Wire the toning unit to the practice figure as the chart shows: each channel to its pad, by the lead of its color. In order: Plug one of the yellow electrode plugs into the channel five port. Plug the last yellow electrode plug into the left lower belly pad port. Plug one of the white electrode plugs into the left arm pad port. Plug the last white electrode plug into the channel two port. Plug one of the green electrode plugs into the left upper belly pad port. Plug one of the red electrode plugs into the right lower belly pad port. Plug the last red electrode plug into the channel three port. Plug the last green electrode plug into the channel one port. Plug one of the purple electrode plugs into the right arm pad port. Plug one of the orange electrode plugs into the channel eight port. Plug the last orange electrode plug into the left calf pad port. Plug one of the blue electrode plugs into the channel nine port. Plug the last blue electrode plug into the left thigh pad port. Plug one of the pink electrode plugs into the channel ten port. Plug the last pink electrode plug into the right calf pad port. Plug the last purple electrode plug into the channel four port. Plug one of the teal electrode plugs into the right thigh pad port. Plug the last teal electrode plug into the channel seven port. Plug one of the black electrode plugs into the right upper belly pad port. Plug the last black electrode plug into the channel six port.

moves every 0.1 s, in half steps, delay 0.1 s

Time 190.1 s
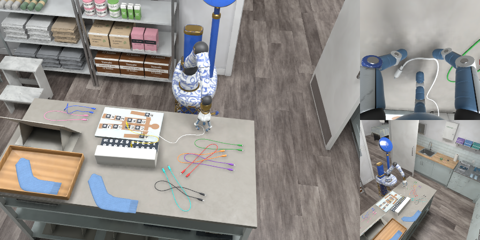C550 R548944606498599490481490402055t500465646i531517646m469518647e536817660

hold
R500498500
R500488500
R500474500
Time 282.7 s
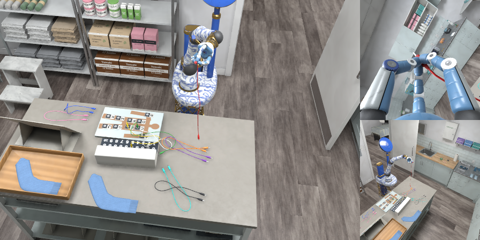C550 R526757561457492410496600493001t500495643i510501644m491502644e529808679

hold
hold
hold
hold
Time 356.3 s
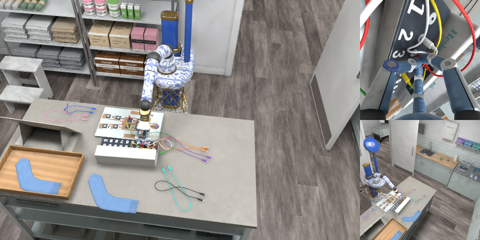C550 R447929557493570429494429430000t500496642i509502645m490502645e460850673

R502518500
R502518500
R500520502
R500522502
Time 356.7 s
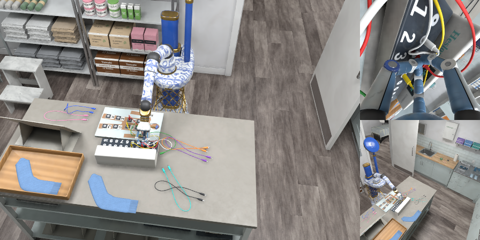C550 R447930557493570429494428431000t500498641i509504645m489502645e460850673

R502526502t500517487
R502526502
Rt500515489i468480470
Rm534489471
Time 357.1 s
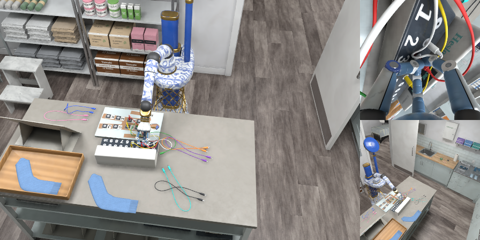C550 R448933558494570429494429430000t500501639i506508644m490498644e460851673

hold
R500500498500500500500t500491508i505499503m504506503
hold
R498502498t500494506i504499502m506505502
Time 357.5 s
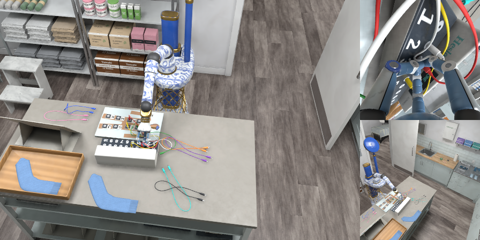C550 R448933558494570429494429430000t500499642i508507646m488499646e460850673

Rt500499504i502499500m509502500
Rt500501502m510500499
Rt500491501i501498500m500504498
R502500496t500486500i504500499m496506497
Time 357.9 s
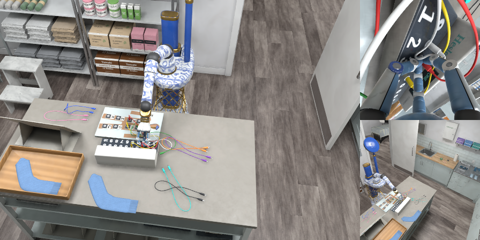C550 R447933558494570429494429430001t500497646i510508647m489501650e460850673

R502494496t500494500i498496499m502503497
R502486500t500491502i503499500m499505499
R502480500t500486502i509503501m495507500
R502472498t500490501i511506501m494508499
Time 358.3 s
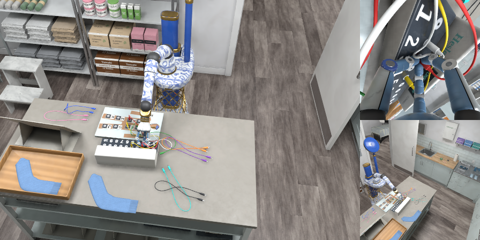C550 R448931558494570429494429430009t500487646i510504645m487506647e460849674

R500470498t500496500i510506501m495505500
R500466498i508506501m498501500
R500470500m500499501
Ri499501501
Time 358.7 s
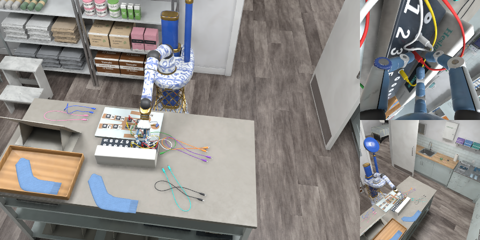C550 R448924557494570429494429430027t500479647i521511646m482511646e461846675

Ri496499500
R500500500i496498500
R500498500
Rt500503500i497498500m502498500
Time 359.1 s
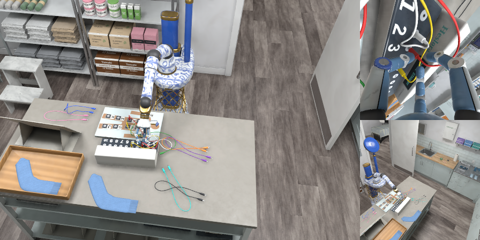C550 R448923557494570429494429430025t500480647i518510647m483511647e461846675

R500502498t500506498i493496497m508495497
R502504498t500501500i499500500m502499500
Rt500500501i500500501
R500502500t500499501m498501501
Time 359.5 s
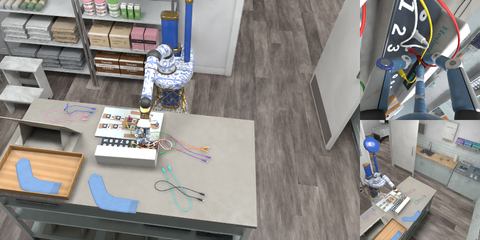C550 R448924557494570429494429430017t500483646i514508646m487508646e461846675

R498508500
R498512500
R498512500
R498512498500502500500
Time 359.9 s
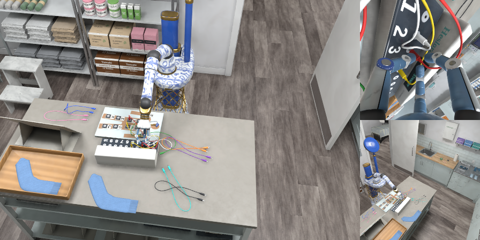C550 R448925557494570429494429430019t500483647i515509647m485509647e461848674

R498512498
R500510498
R498510500
R498510500
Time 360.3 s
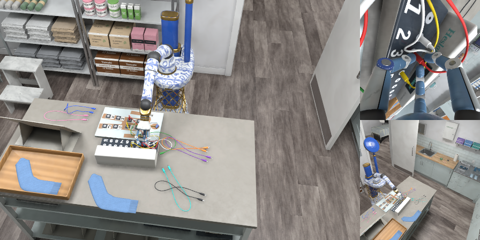C550 R447928557493570429493429430019t500483647i515509647m485509647e461849673

R500508500
Ri500499499
Ri500498499
Rt500502499i498497499m502499499
Rt500507497i492493496m508495496
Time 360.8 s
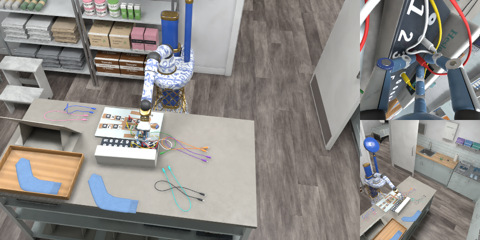C550 R447929557493570429493429430019t500483647i515510646m485509647e461849673

Rt500501500i500498500m501499500
Rt500506498i493494496m508495496
Rt500512494i484489490m517491490
Rt500522486i472483478m528484478
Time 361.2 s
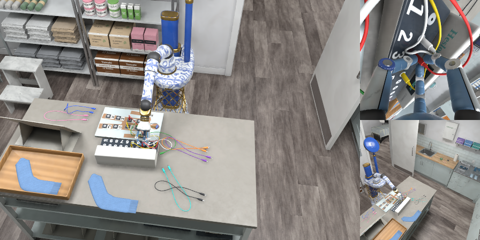C550 R447929557493570429493429430010t500489645i512508645m489506645e461849673

Rt500525482i465479468m535482468
Rt500520485i466480469m533484470
Rt500518487i468483471
hold
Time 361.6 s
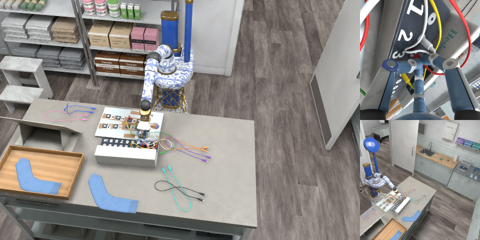C550 R447929557493570429493429430000t500498639i509504643m490503644e461849673

Rt500516488
hold
hold
hold
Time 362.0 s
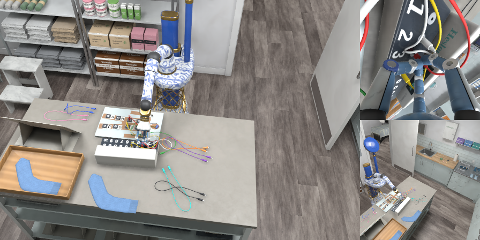C550 R447929557493570429493429430000t500498639i509504643m490502644e461849673

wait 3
R500508500
R500514502
R500518502
R502520502
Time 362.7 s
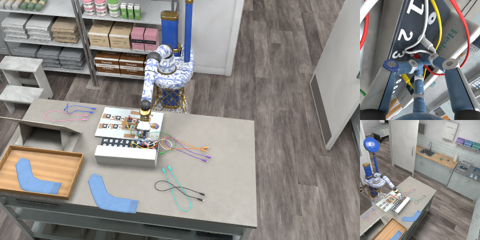C550 R447929557493570428493428431000t500499639i509505643m490502644e460850673

R502522502
R502526502
R502528502
R502528502
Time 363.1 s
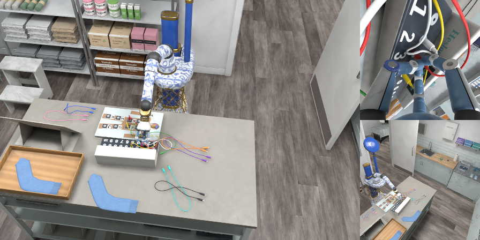C550 R447930557493569428493428431000t500501638i509506643m489502645e460850673

R502528500t500513491m535483468
Rt500513491
Ri469478471
Rt500508494i473477475m528495478
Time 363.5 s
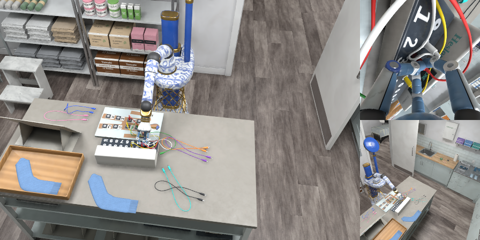C550 R448932557493569428493428431001t500505636i505511642m495492640e460850673

R494510499t500507496i474480477m524493480
R494508499t500498502i483486488m515497490
R494506497t500485508i499495500m499506501
R494504497t500478510i508500504m490512505
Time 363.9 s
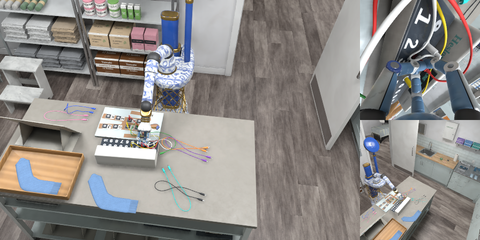C550 R448932557494570429493428431002t500504637i505512643m493492642e460850673

R494500499t500482509i508500504m492512505
R496496498t500482507i511501503m492512503
R500488496i510499502m497510501
R502478498t500493501i510498501
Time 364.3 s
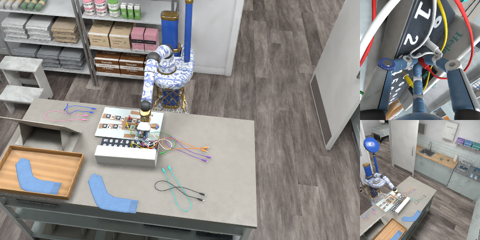C550 R447931557493570429493429430018t500484646i513512646m483504646e460850673

R502470498t500496501i509498501
R502466498t500499500i507500501
R500472500500506502500
R500486500500518502500t500501500i497501500
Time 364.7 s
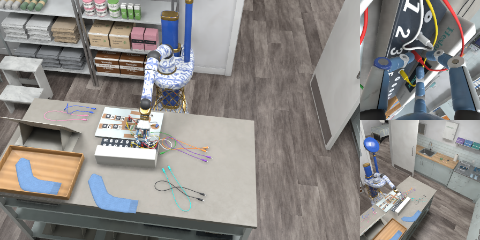C550 R447925557492570429493429430027t500479647i522509647m483510646e462847674

R504496498502528500500i495501499
R502496496502532500500i495500499
R500496498500534502500
R502496498500534502500
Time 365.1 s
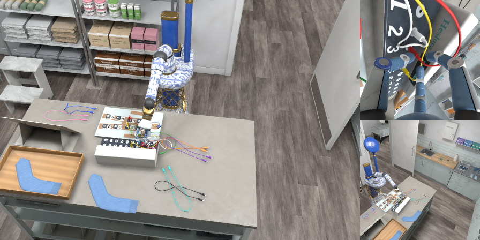C550 R447923557479571433478430432024t500480647i518510647m483510646e477849672

R504494496500534502500
R502496496500534502500
R502496498500528502500
R502498498500516502500
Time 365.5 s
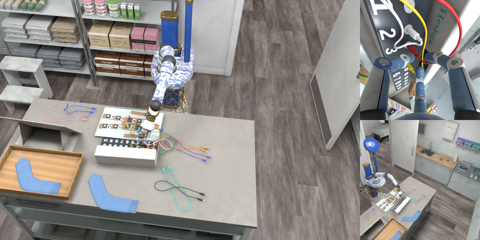C550 R447922556463571440463429440024t500480647i517510646m483510646e489856669

R500500500
hold
hold
R496506498
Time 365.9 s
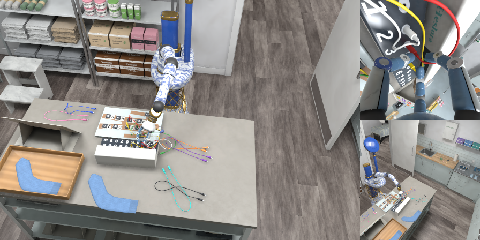C550 R447922556459571442460429442024t500480647i517510646m483510646e490857669

R494510497502502500500t500508497i491495496m509495496
R496508498t500502500i498499500m501499500
R498504500t500506498i492496497m507495497
R500504502t500506498i493496497m507496497
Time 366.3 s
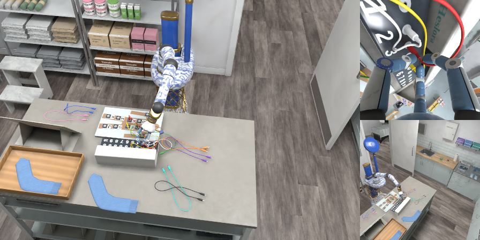C550 R446924556459571443460430441015t500484646i513508645m487508645e489859668

R500510502t500498501i502501502m498501502
R500512500t500496502i506502503m495503503
R500516500500498500500t500495502
R502514500
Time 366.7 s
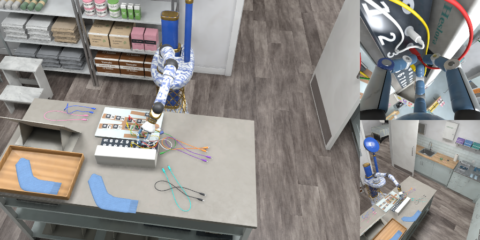C550 R446926556459571443460430441017t500483646i514508647m487508646e489859668

R502512502i501500500
R502512502t500501500i499500500
R500512502498500500500
R500514502
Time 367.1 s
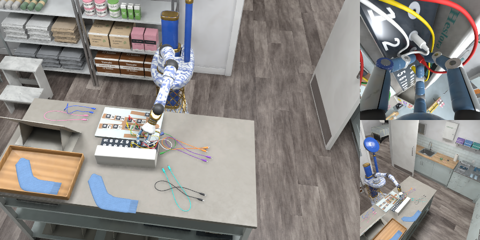C550 R447928556460571442460429441018t500483646i516509647m485508646e490860668

R500514502
Rt500498500i499499499
R498504500t500497501
Rt500500501m501499500
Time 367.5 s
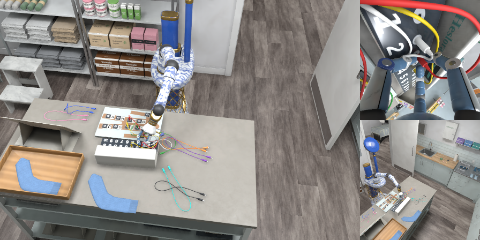C550 R447930556460571442460429442017t500484646i515509647m485508646e490861668

Rt500504499i493496497m506497498
Rt500511495i484491492m514492492
Rt500499501i498499500m500500501
Rt500497501m497502502
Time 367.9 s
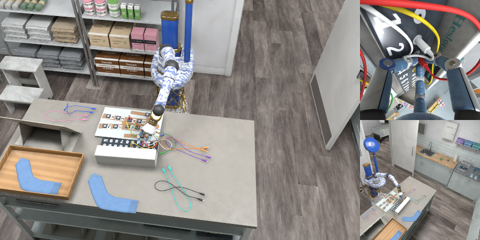C550 R447931556460571442460429441009t500489645i513508646m491505644e490861667

Rt500509496i484491491m512494493
Rt500522487i470482477m528484479
Rt500529480i462478465m534481468
Rt500526482i465480469m530484473
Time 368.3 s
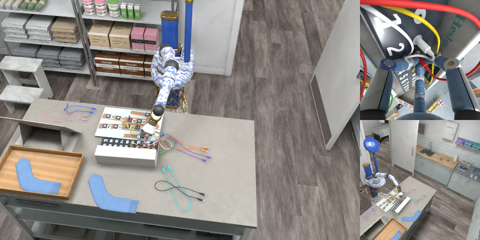C550 R447931556460571442460429441005t500490645i513508646m493500643e490861667

Rt500520487i470483477m523491482
Rm524490482
Rt500523485i467481473m527489478
Rt500526482i464479468m530487474
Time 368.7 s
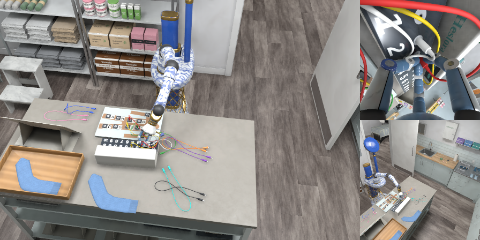C550 R447931556460571442460429441005t500490644i513508646m493500643e490861667

Rt500527480i463478465m531486471
Ri463478466
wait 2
R500498500
R504496502498498500500
R506498501496498500500
